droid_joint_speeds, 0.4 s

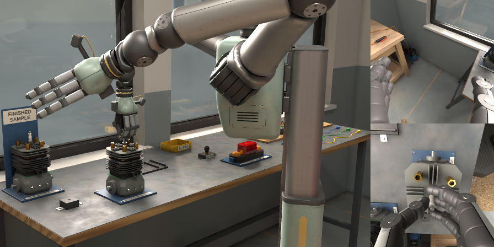R joints 115 42 -118 111 -74 12 5, 508 -235 222, 1 0 -100, -87 49 -1, 5, tips 0 -12 144, 23 1 144, 0 11 147, -23 2 144. L joints 42 139 -42 141 -12 -1 -146, 470 420 470, 86 -7 -50, -8 -100 0, 126, tips 0 76 145, 23 -74 147, 0 -74 147, -23 -74 147. Torso joints 768. Base. Camera -1 1462 661, 16 -96 -22, -99 -17 1

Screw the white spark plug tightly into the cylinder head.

[0.01, -0.01, 0.00, -0.01, 0.00, 0.01, 2.07, 1.00, 0.000, 0.000, 0.000, 0.000, 0.000, 0.000, 0.000, -0.002, -0.004, 0.000, 0.000, 0.000, 0.00, 0.00, 0.00, 0.00, 0.00, 0.00, 0.00, 0.00, 0.000, 0.000, 0.000, 0.000, 0.000, 0.000, 0.000, 0.000, 0.000, 0.000, 0.000, 0.000, 0.000, 0.000, 0.000, 0.000]
